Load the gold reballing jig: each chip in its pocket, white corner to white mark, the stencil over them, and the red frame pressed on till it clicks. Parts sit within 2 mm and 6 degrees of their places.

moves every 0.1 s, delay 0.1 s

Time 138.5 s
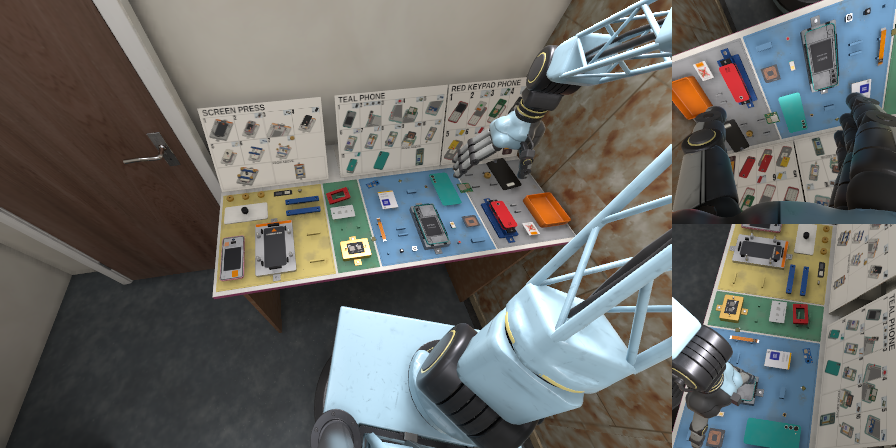C558 R612642385500600500402500518152t500408676i530590678m500590678r470590678e586510291

hold
Ri500503499r500503499
Ri500513494r500513494
Ri500520490r500520490
Ri500528482r500528482
Ri500522485r500522485
Ri500515489r500515489
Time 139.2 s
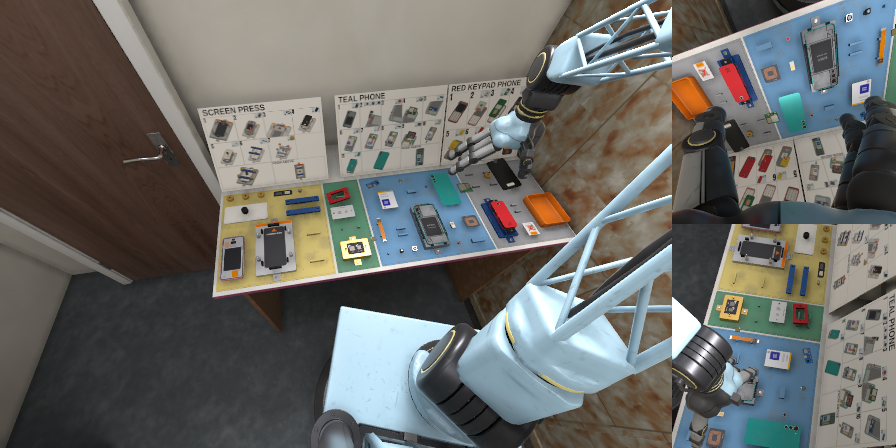C558 R612642385500600500402500518152t500407676i530613666m500590678r470613666e586510291

Ri500508494r500508494
hold
hold
R494503498500503500500t500504500m500497500
R485508495500507500500t500507500m500493500
R474513492500511500500t500510500m500490500
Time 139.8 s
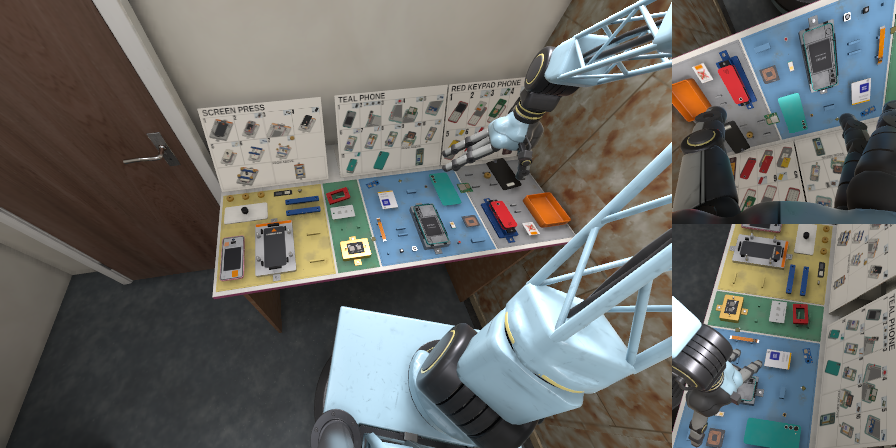C558 R610643384500600500402500521152t500409676i530625657m500588678r470625657e585510291

R467517490500515500500t500511500m500489500
R460521488500518500500t500510499m500490499
R453524486500520500500t500508499m500490499
R450526485500522500500t500507499m500490499
R449527484500523500500t500506500m500489500
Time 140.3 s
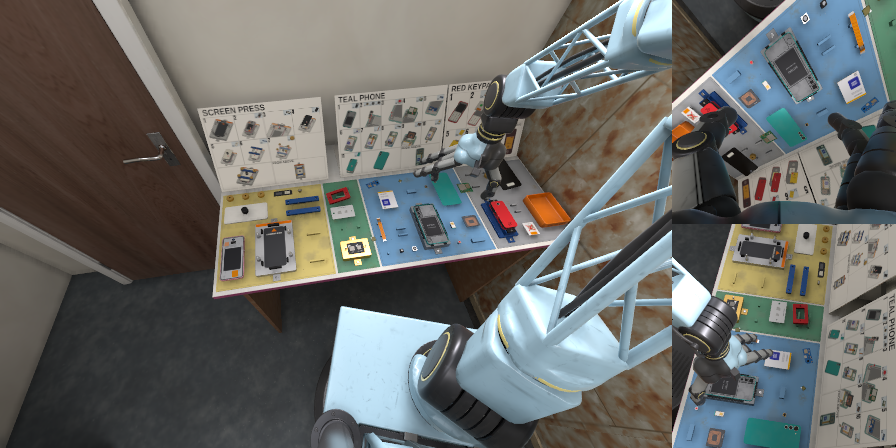C558 R590654378500600500414500551124t500424676i530625657m500571678r470625657e578509292

R449527484500523500500t500507500m500489500
R449527484500523501500t500507500m500488500
R449526485500523501500t500508500m500488500
R451526485500522501500t500509500m500488500
R452525486500521500500t500509500m500488498
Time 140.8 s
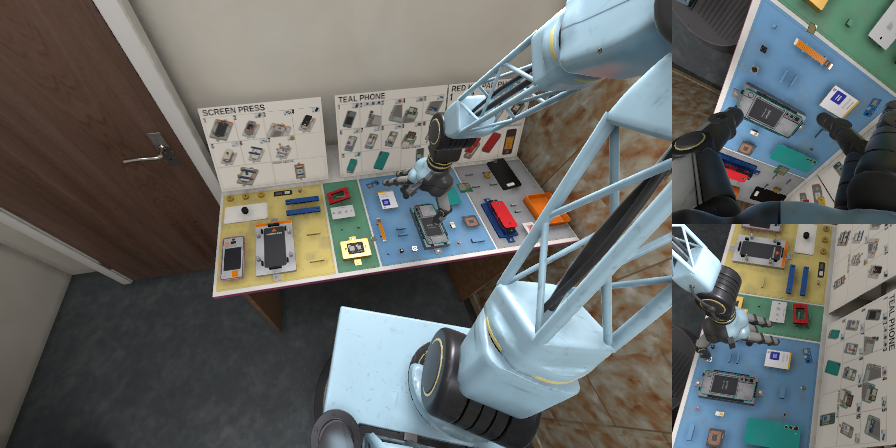C558 R562669370500600500444500583098t500433676i530625657m500554678r470625657e568509298

R455524486500520500500t500509500m500488492
R457525487500520501500t500509500m500489487
R462527488501519501500t500509500m500489485
R468529490501517500500t500509500m500490490
R475529492500514500500t500510497m500490495
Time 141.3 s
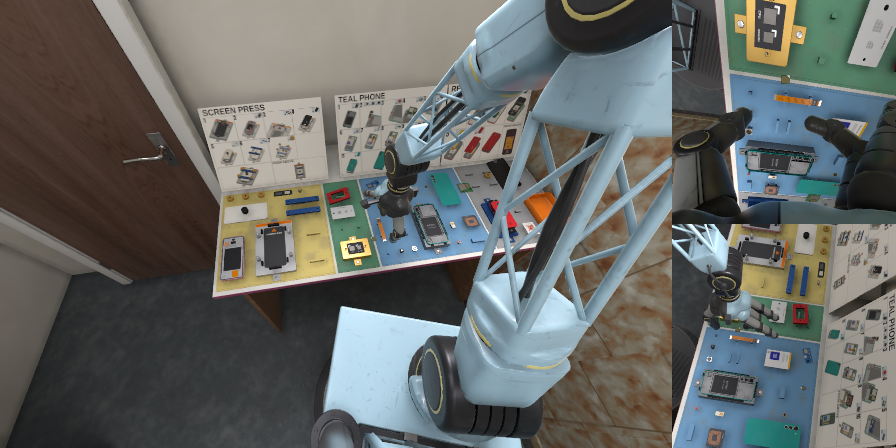C558 R538684363501600500481500598064t500446676i530625657m500534662r470625657e553514310

R482527494500511501500t500511491m500490498
R490523496t500512486m500494499
R495517498t500511484m500494499
R497508499t500510489m500495500
Rt500508494
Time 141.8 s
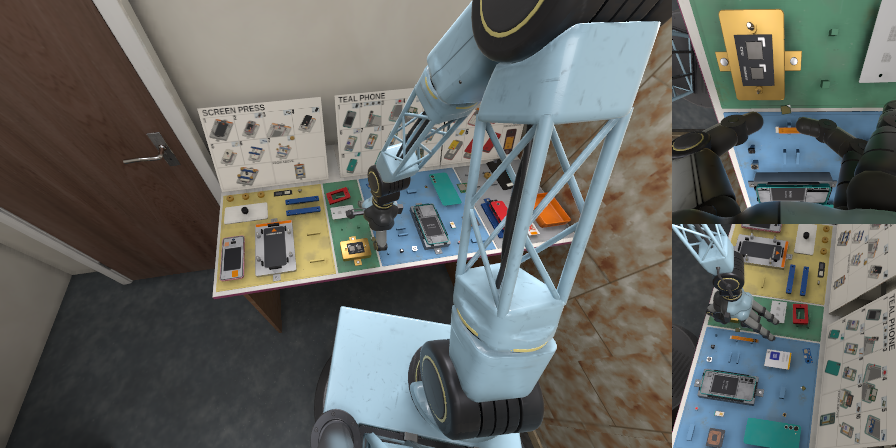C558 R533695361500600500491500600038t500463661i530625657m500524660r470625657e548519319

R501500499500500500500t500507498
Rt500506500
R500500500t500505501
Rt500506501
hold
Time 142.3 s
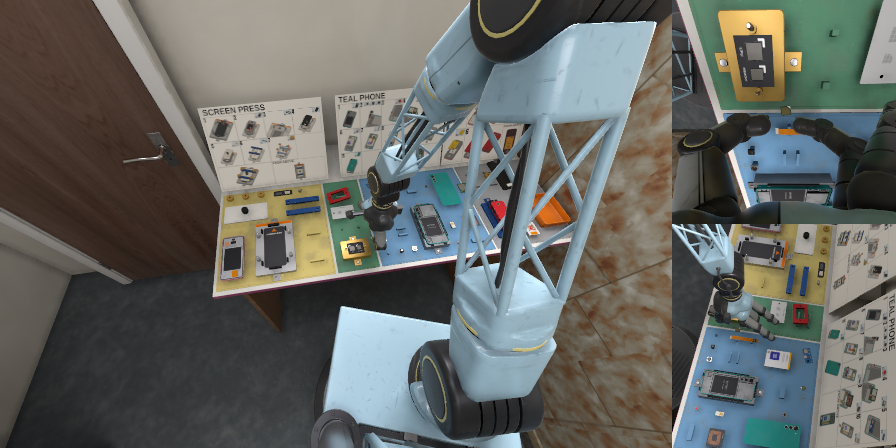C558 R533695361500600500491500600025t500473658i530625657m500521660r470625657e547519319

Rt500501500m500499499
Rm500499500
Rt500499500
Rt500503499i500498502m500495498r500498502
Rt500501500i500499501m500501500r500499501
Rt500502500i500500499r500500499
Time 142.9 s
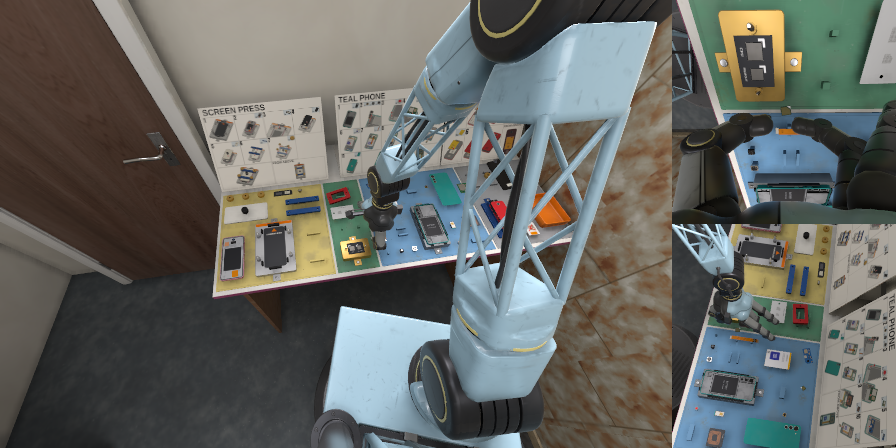C558 R533695361500600500491500600020t500476657i530624658m500518659r470624658e547519319

Ri500501499m500503501r500501499
hold
R500503501t500501500i500504496r500504496
R501510503500499500500i500503497r500503497
R502517504500498500500
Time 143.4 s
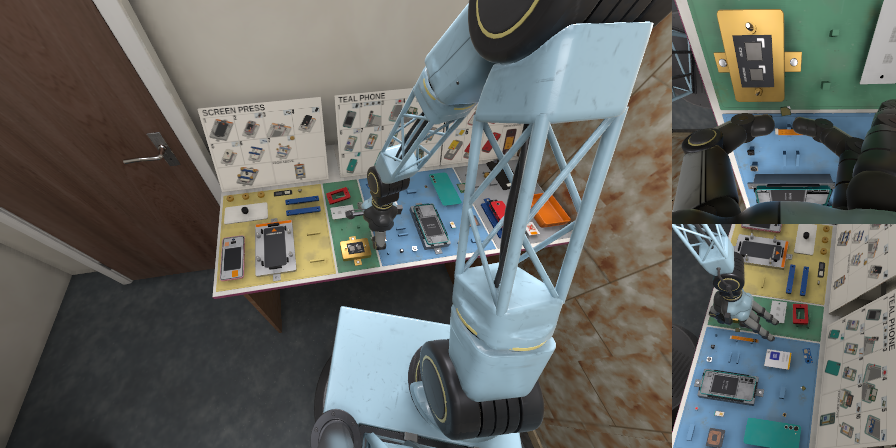C558 R533696362500600500491500600022t500476658i530623659m500521660r470623659e547520320

R502517503i500503497r500503497
R500513501
R500506500
hold
hold
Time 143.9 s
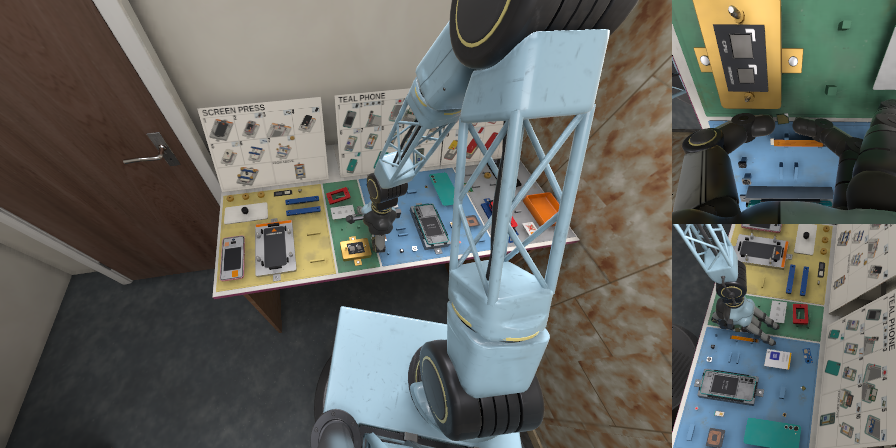C558 R533702363500600500489500599021t500477658i530622659m500521660r470622659e546524326

hold
R499501500
R500502500
R500503500
R500503500
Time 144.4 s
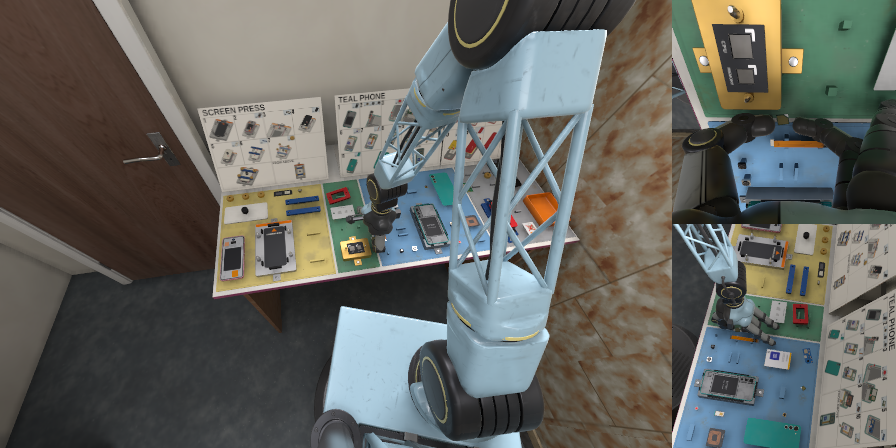C558 R533703363500600500489500599021t500477658i530622659m500521660r470622659e546525327

R500503500
R500503500
hold
Rm500500501r500503498
Rt500500501i500503497r500503497
hold
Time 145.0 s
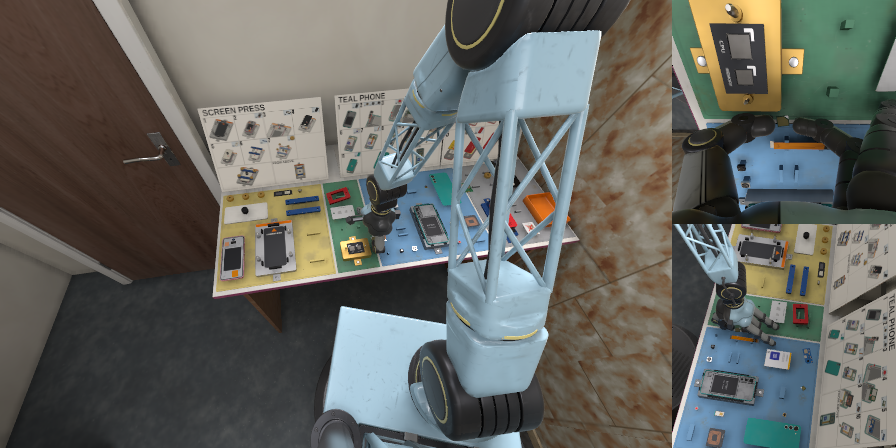C558 R533704363500600500489500599021t500477657i530622659m500521659r470623658e545525328

Rr500501499
Rt500502501m500498501
Rt500504501m500496501
R500502500
Rt500504500m500496500
Rt500504500m500495500
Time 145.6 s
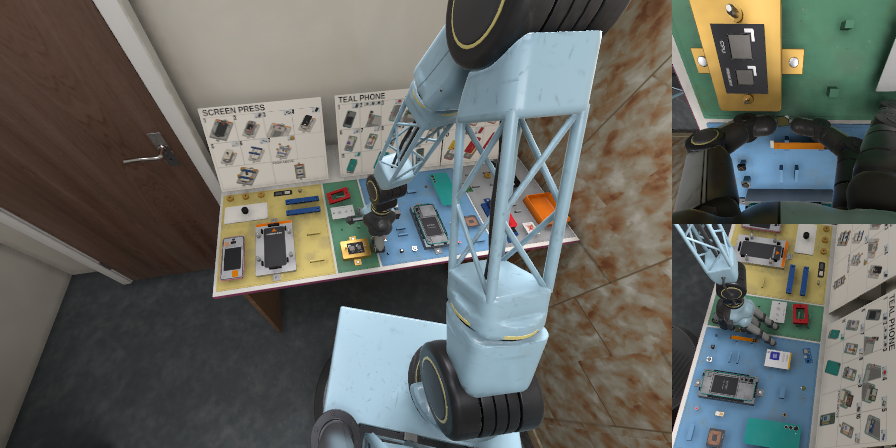C558 R533704363500600500489500599015t500479658i530622659m500518660r470625657e545525328

hold
Rm500496501
Rt500503501m500496501
Rt500499500i500503498m500499500
R500502500t500501499i500500499m500497498r500496503
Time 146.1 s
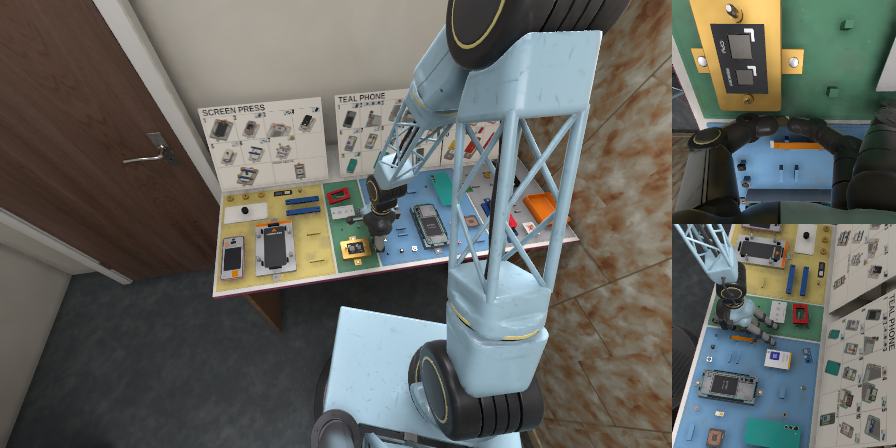C558 R533704363500600500489500599009t500482658i530622659m500514660r470625657e546525328

Ri500497502r500493506
Rt500502500i500493506m500496499r500493506
Rt500502500i500493505r500492506
Ri500492506m500497499r500492506
hold
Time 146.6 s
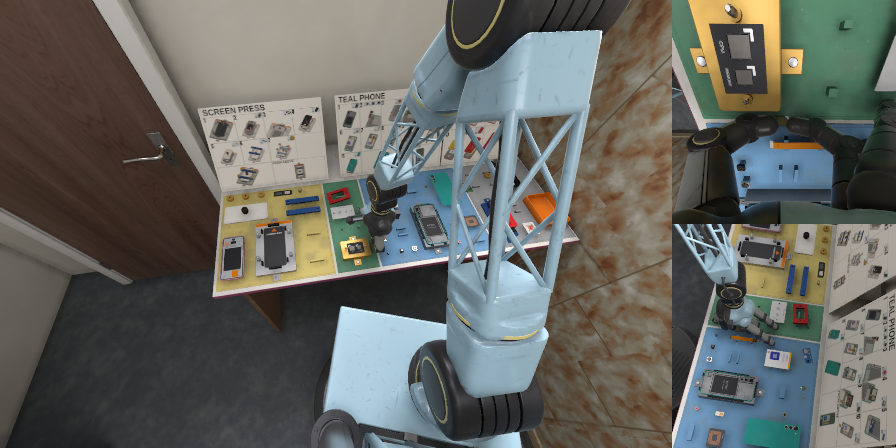C558 R533704363500600500489500599009t500481658i530619662m500513660r470619661e545525328

R500500500t500503499i500492505m500497498r500492506
R501499499
R501498499
R501498498i500496503r500493505
R501497499
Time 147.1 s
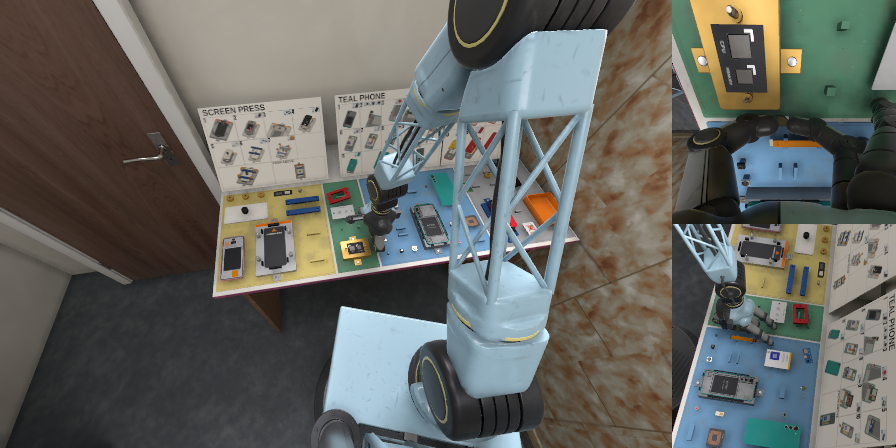C558 R533703363500600501489499599009t500481658i530613665m500513660r470614665e545524327

R500494499
R500491500i500496503r500496503
R500488500
R500488500
R500493500
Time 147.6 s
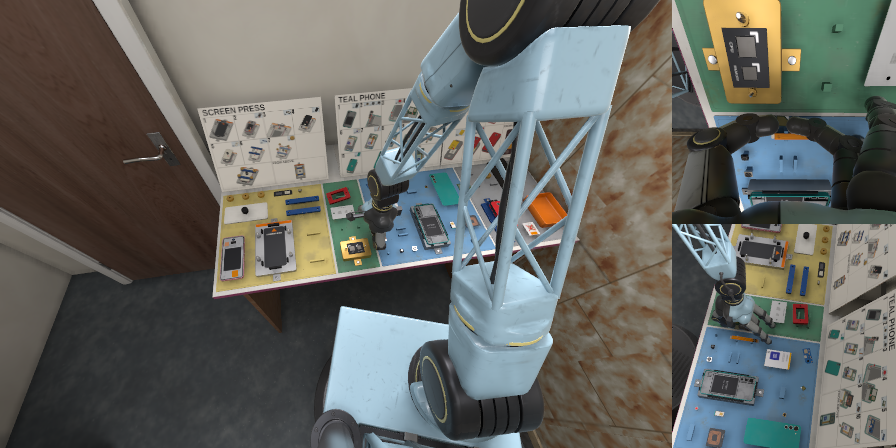C558 R533698363500600500489500599009t500481658i530609669m500513660r470609669e547522323

Rr500501499
hold
hold
R495490497r500499500
R489482493500499499500
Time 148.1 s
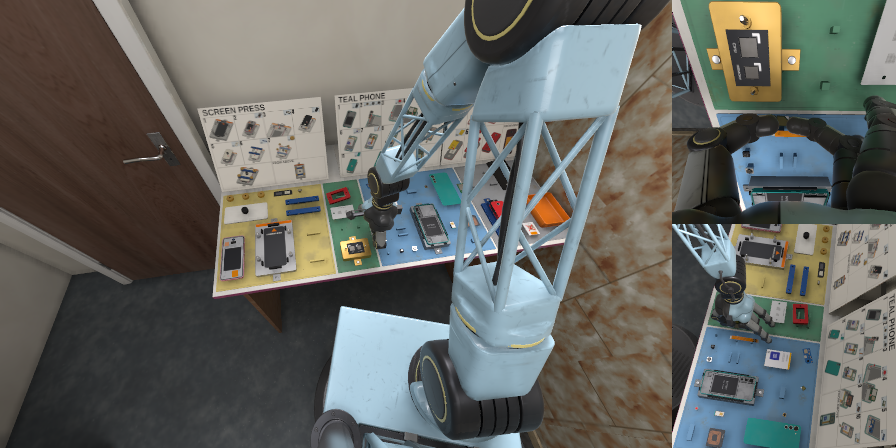C558 R533697362500600500489500599009t500481658i530608669m500513660r470609669e547521322

R478482486500498499500
R469489481500498500500
R467497480
R470502481500499500500
R477508486
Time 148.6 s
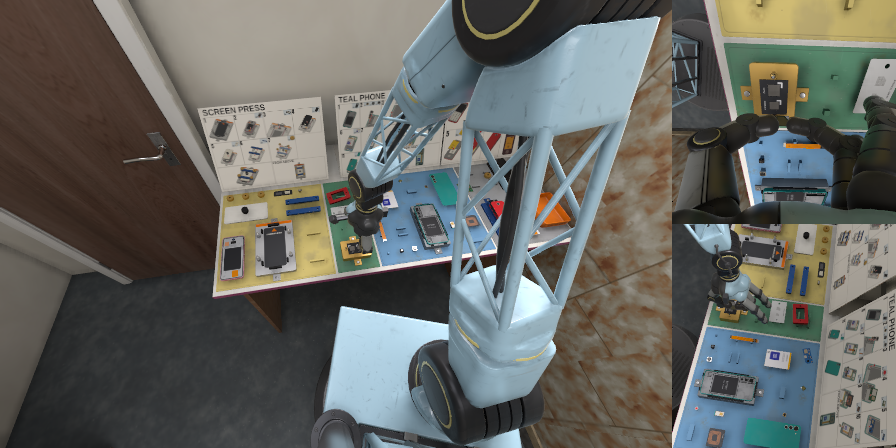C558 R519691355501600500487500599009t500481658i530608669m500513660r470608669e540516313

R485510491
R493507495499499501500
hold
R500500500
hold
